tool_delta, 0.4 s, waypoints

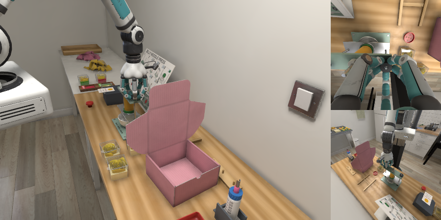R -120 403 903, 0 100 0, -44 0 -90, 25, tips 0 -19 146, 18 -6 146, 13 17 146, -12 17 146, -19 -6 145. Base. Camera 606, 1 46 89, 100 -3 0

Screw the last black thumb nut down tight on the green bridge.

R500501497500500483502t500499500i501500500m501501500r500501500l499500501 B500500500
